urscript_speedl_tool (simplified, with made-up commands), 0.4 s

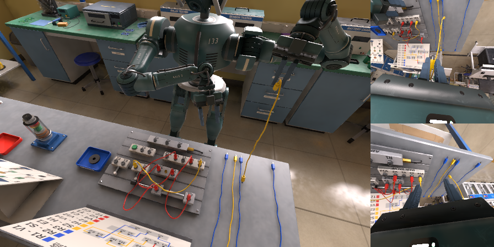R 111 536 496, 14 84 -53, 98 -3 22, 56. L 284 299 438, -36 79 -50, 82 0 -58, 12. Base. Camera 710, 1 74 67, 100 -1 0

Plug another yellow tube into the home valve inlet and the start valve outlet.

right: speedl(in_tool([-0.037, 0.170, 0.122, -0.23, -0.18, -0.40]), a=5)
right: rq_move(124)
left: speedl(in_tool([-0.072, 0.000, -0.092, 0.00, -0.09, 0.02]), a=5)
left: rq_move(254)
set_base([0.000, 0.000, 0.000])
